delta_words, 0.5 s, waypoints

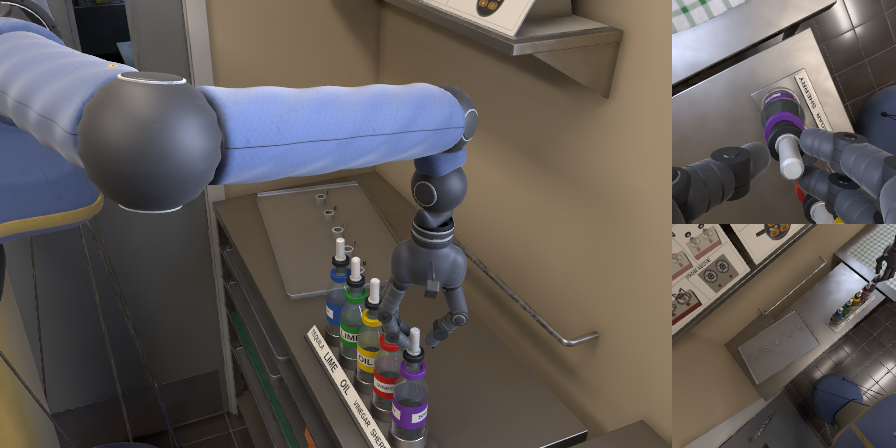R 127 673 813, -5 100 1, -99 -5 12, 20, tips 0 -22 176, 15 21 178, -15 21 178. Base. Camera 919, 0 50 86, 100 0 0

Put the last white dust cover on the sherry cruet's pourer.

R up 33 open 22t500486500i500514500m500513500 B500500500
